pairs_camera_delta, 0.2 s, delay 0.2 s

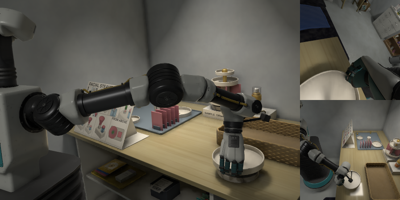R 296 243 982, 11 83 55, -21 56 -80, 0, tips 16 42 124, 23 53 124, 5 52 125, -12 47 120, -27 69 110. Base. Camera 1399, -9 -96 -28

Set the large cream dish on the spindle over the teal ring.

position x=+1 y=+8 z=+3 rotation rx=+0.2 ry=+0.0 rz=-0.1 thumb thumb_x=+2 thumb_y=+32 thumb_z=-18 index index_x=-3 index_y=-19 index_z=-10 middle middle_x=+0 middle_y=-9 middle_z=-5 ring ring_x=+0 ring_y=-2 ring_z=-1 little little_x=+0 little_y=+0 little_z=+0 | base forward=+0 left=+0 turn_left=+0.0
